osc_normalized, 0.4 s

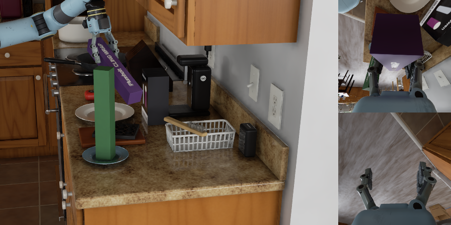R 515 -241 802, 0 0 -100, 0 100 0, 104. L 396 541 1192, 26 -4 -97, 40 91 6, 48. Camera 1584 -950 1676, -50 80 -34, 85 53 2

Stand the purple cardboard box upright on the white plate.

[0.000, 0.002, 0.001, 0.000, 0.000, 0.000, -1.00, -0.287, 0.210, -0.098, 0.192, 0.416, -0.052, 0.26]
